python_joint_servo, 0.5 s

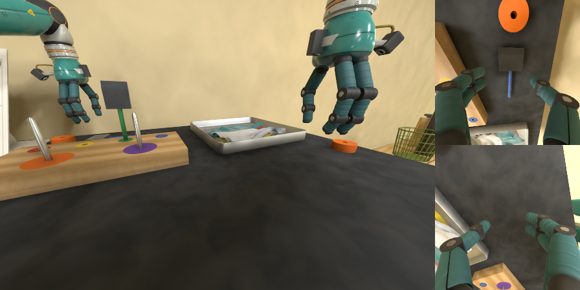R joints 98 70 -59 115 96 -96 -112, 457 -188 111, 1 1 -100, -100 0 -1, 61, tips 0 -39 146, 12 39 147, -12 39 147. L joints 89 59 -34 52 -109 101 21, 646 395 93, 7 -9 -99, 97 23 5, 76, tips 0 48 146, 12 -46 147, -12 -46 147. Torso joints 408. Base. Head 0 20. Camera 192 0 157, 94 0 -34, 0 -100 0
right.servo_j([1.711, 1.221, -1.037, 2.009, 1.673, -1.668, -1.949])
right.gripper.move(0.061)
right.move_thumb(0.000, -0.039, 0.146)
right.move_index(0.012, 0.039, 0.147)
right.move_middle(-0.012, 0.039, 0.147)
left.servo_j([1.545, 1.027, -0.595, 0.915, -1.895, 1.766, 0.372])
left.gripper.move(0.076)
left.move_thumb(0.000, 0.048, 0.146)
left.move_index(0.012, -0.046, 0.147)
left.move_middle(-0.012, -0.046, 0.147)
torso.move(0.408)
base.move(0.000, 0.000, 0.000)
head.move(0.001, 0.350)

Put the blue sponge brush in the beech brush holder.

right.servo_j([1.711, 1.221, -1.037, 2.008, 1.673, -1.667, -1.950])
left.servo_j([1.572, 0.987, -0.604, 0.807, -1.901, 1.749, 0.357])
left.gripper.move(0.077)
